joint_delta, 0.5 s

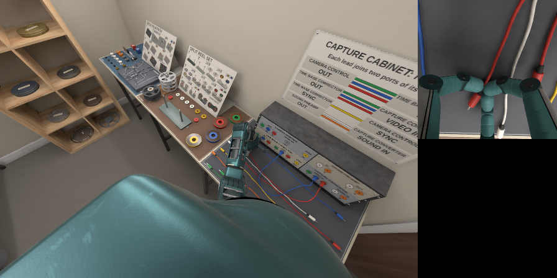R joints -29 25 76 -34 -80 -120, 526 174 858, 0 0 -100, -85 52 0, 3, tips 0 -15 136, 3 1 136, -10 6 134. Torso joints 732. Base. Camera 81 48 1614, 40 37 -84, 68 -73 0

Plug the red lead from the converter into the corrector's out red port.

R500501509501492495497t500505498i495497496m503498499 B500500500
